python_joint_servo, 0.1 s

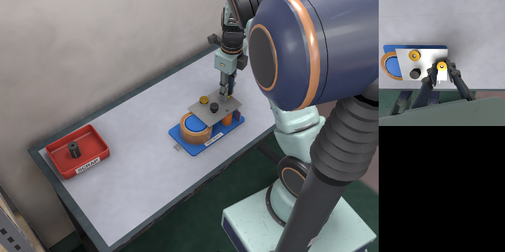R joints -10 36 -29 107 24 43 120, 497 -103 91, 1 0 -100, 46 -89 0, 27. Torso joints 354. Base. Camera -235 428 997, 56 -30 -77, -47 -88 0
arm.servo_j([-0.179, 0.625, -0.506, 1.862, 0.426, 0.757, 2.099])
arm.gripper.move(0.027)
torso.move(0.354)
base.move(0.000, 0.000, 0.000)

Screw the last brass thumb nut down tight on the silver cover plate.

arm.servo_j([-0.228, 0.643, -0.567, 1.860, 0.478, 0.772, 2.307])
arm.gripper.move(0.017)
